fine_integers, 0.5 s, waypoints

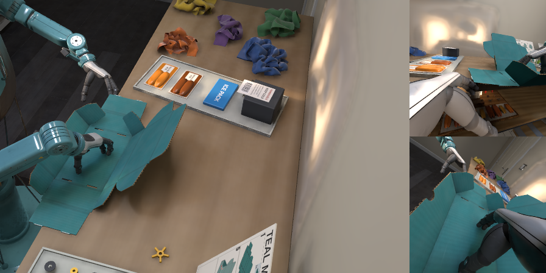R 451 -30 876, -4 2 -100, 44 90 0, 87, tips 15 -3 125, 21 97 126, 3 102 124. L 346 262 847, 14 -75 -64, -99 -6 -14, 88, tips 15 5 124, 21 -99 125, 4 -96 126. Base. Camera 905 -796 1883, -11 69 -72, 97 22 7
45150,-3003,87621,-7000,-30227,-174,8694,1473,-255,12490,2073,9719,12570,279,10160,12373,34575,26160,84710,17534,-17520,9527,8794,1507,539,12425,2118,-9912,12548,387,-9598,12569,0,0,0

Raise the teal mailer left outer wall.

44854,-3163,86821,-6937,-30069,266,8442,1469,-184,12487,2074,9654,12571,402,9784,12507,38005,22224,93158,15467,-19249,7596,8982,1515,531,12425,2138,-9879,12553,402,-9952,12519,3,-2,-2
